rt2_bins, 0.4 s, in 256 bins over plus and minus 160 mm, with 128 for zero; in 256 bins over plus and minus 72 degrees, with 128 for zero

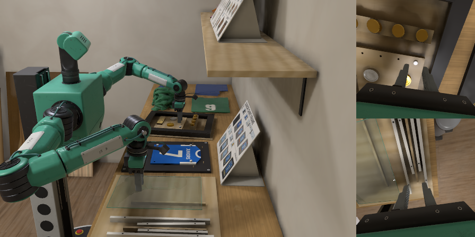R 406 -442 201, 0 1 -100, -1 -100 -1, 30. L 510 483 76, 0 0 -100, -13 -99 0, 32. Base. Camera 581 -1443 831, -4 93 -36, 100 4 -1

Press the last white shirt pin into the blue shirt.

0 128 128 128 128 128 128 184 128 128 105 128 128 128 180 128 128 128
